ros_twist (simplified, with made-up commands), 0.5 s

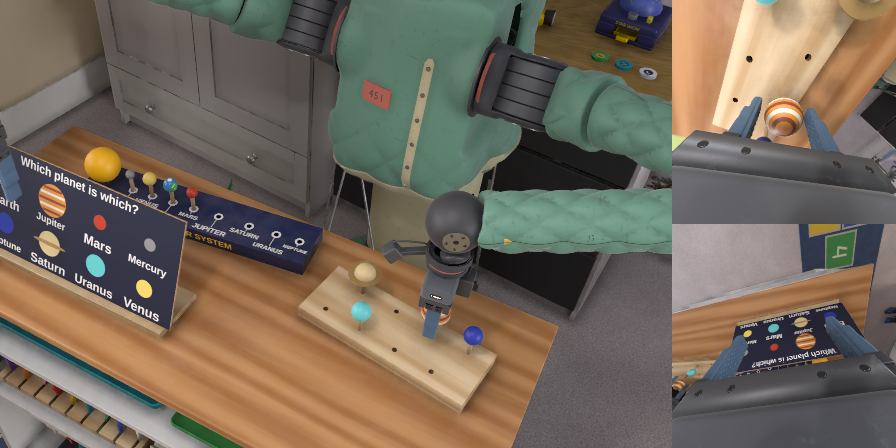R 816 -350 304, 0 0 -100, 0 -100 0, 110. L 530 247 68, 0 0 -100, -99 -13 0, 60. Camera 1276 412 985, -65 -30 -70, -47 88 5

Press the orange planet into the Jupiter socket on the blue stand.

right_twist: {linear: {x: 0.000, y: -0.001, z: 0.000}, angular: {x: 0.00, y: 0.00, z: 0.00}}
right_gripper: {position: 0.110}
left_twist: {linear: {x: 0.000, y: -0.001, z: -0.019}, angular: {x: 0.00, y: 0.00, z: 0.00}}
left_gripper: {position: 0.060}
